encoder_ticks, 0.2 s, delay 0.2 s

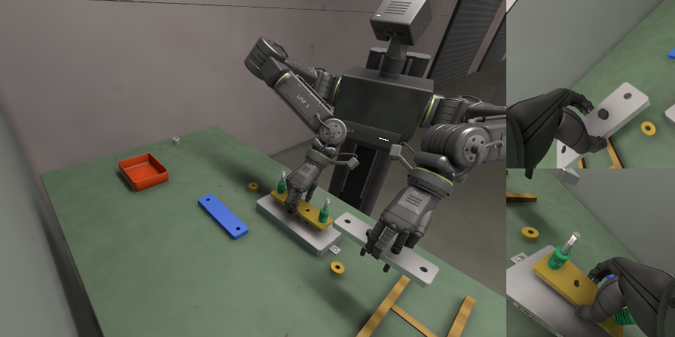R joints 118 23 -123 113 68 -72 112, 519 -76 912, -1 -1 -100, 95 -30 -1, 43, tips 13 12 105, 20 68 106, 5 68 106, -8 34 48, -18 34 44. L joints 112 32 -108 82 89 -55 35, 646 120 1009, 0 0 -100, -95 30 0, 43, tips 13 -11 105, 21 -67 106, 6 -67 105, -8 -36 47, -18 -35 42. Torso joints 639. Camera 1062 68 1368, -74 -40 -54, -51 86 7
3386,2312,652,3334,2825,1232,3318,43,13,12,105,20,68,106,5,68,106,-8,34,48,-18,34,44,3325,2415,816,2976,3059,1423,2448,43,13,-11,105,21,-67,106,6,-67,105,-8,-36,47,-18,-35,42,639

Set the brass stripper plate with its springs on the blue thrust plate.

3403,2319,665,3340,2845,1222,3305,28,16,42,97,19,49,102,4,49,100,-9,36,47,-18,35,43,3330,2417,817,2981,3060,1420,2450,28,16,-46,94,18,-48,102,5,-50,100,-8,-36,47,-18,-35,43,640
